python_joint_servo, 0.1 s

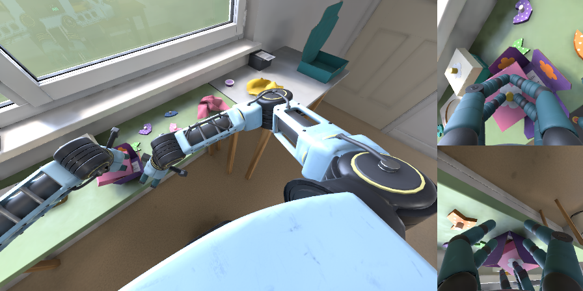R joints 73 24 -93 114 49 -64 -42, 423 68 39, 35 39 -85, -75 66 0, 44, tips 19 -30 131, 19 30 131, -19 30 131, -19 -30 131. L joints 57 45 -68 122 -146 93 -63, 507 161 86, 57 11 -81, -50 -74 -45, 0, tips 19 6 131, 19 -7 131, -19 -14 131, -19 13 131. Torso joints 602. Base. Camera 116 -34 531, 50 -27 -82, -48 -88 0
right.servo_j([1.269, 0.425, -1.623, 1.987, 0.847, -1.123, -0.741])
right.gripper.move(0.044)
right.move_thumb(0.019, -0.030, 0.131)
right.move_index(0.019, 0.030, 0.131)
right.move_middle(-0.019, 0.030, 0.131)
right.move_ring(-0.019, -0.030, 0.131)
left.servo_j([0.998, 0.791, -1.184, 2.134, -2.542, 1.621, -1.108])
left.gripper.move(0.000)
left.move_thumb(0.019, 0.006, 0.131)
left.move_index(0.019, -0.007, 0.131)
left.move_middle(-0.019, -0.014, 0.131)
left.move_ring(-0.019, 0.013, 0.131)
torso.move(0.602)
base.move(0.000, 0.000, 0.000)

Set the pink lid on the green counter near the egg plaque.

right.move_index(0.019, 0.030, 0.130)
right.move_ring(-0.019, -0.031, 0.131)
left.servo_j([1.015, 0.787, -1.172, 2.139, -2.521, 1.640, -1.113])
left.move_thumb(0.019, 0.004, 0.131)
left.move_index(0.019, -0.004, 0.130)
left.move_middle(-0.019, -0.010, 0.130)
left.move_ring(-0.019, 0.009, 0.130)
